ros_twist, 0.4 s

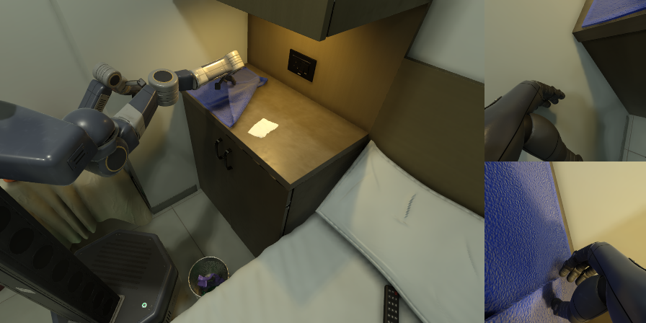R 773 -410 820, 53 -26 -81, 53 84 8, 33, tips 14 23 124, 21 71 125, 4 71 126, -12 72 122, -28 74 109. L 530 -74 799, 0 0 -100, -100 0 0, 96, tips 15 12 123, 21 -106 124, 4 -106 125, -13 -107 122, -28 -104 102. Camera -321 -631 1417, 69 10 -72, 14 -99 0

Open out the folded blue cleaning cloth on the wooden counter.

right_twist: {linear: {x: 0.000, y: 0.000, z: 0.000}, angular: {x: 0.00, y: 0.00, z: 0.00}}
right_gripper: {position: 0.023}
right_thumb: {thumb_x: 0.001, thumb_y: 0.009, thumb_z: 0.000}
right_index: {index_x: 0.000, index_y: -0.016, index_z: 0.000}
right_middle: {middle_x: 0.000, middle_y: -0.018, middle_z: 0.000}
right_ring: {ring_x: 0.000, ring_y: -0.018, ring_z: 0.000}
right_little: {little_x: 0.000, little_y: -0.016, little_z: 0.000}
left_twist: {linear: {x: 0.000, y: 0.000, z: 0.000}, angular: {x: 0.00, y: 0.00, z: 0.00}}
left_gripper: {position: 0.096}
left_thumb: {thumb_x: 0.000, thumb_y: 0.000, thumb_z: 0.000}
left_index: {index_x: 0.000, index_y: 0.000, index_z: 0.000}
left_middle: {middle_x: 0.000, middle_y: 0.000, middle_z: 0.000}
left_ring: {ring_x: 0.000, ring_y: 0.000, ring_z: 0.000}
left_little: {little_x: 0.000, little_y: 0.000, little_z: 0.000}
